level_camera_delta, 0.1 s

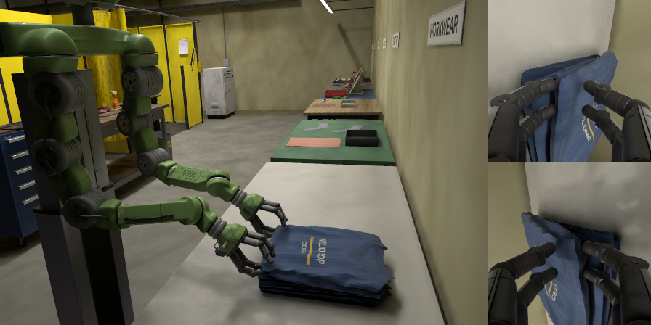R 31 557 906, 79 58 -21, -56 81 15, 31, tips 18 -24 146, 18 24 146, -18 24 146, -18 -24 146. L 90 557 1128, 79 58 -21, 56 -82 -15, 32, tips 18 24 146, 18 -24 146, -18 -25 146, -18 25 146. Base. Camera 1448, -1 28 96, 100 5 0

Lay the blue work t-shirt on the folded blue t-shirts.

R500500500500500500499t500500500m500500500r500501500 L500499500500500500498t500499500i500501500m500500500r500498500 B500500500
